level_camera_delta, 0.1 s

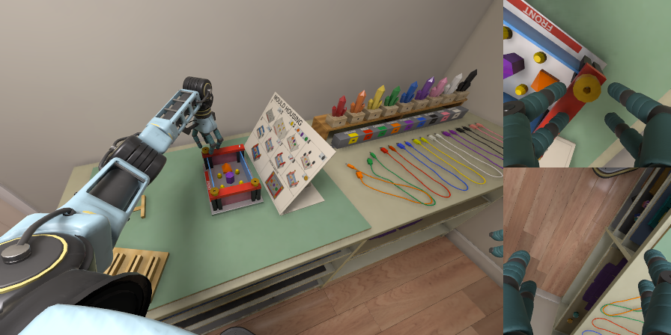R 473 329 104, 0 100 0, -76 0 65, 112, tips 19 -66 131, 19 66 131, -19 66 131, -19 -66 131. L -165 480 595, 0 100 0, -80 0 60, 41, tips 19 28 131, 19 -29 132, -19 -28 131, -19 28 131. Base. Head 27 45. Camera 603, 0 71 70, 100 0 0

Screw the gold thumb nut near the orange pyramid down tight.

R500500500i500500500m500500500r500500500 L500502500500500500500t500500500i500500500m500500500r500500500 B500500500
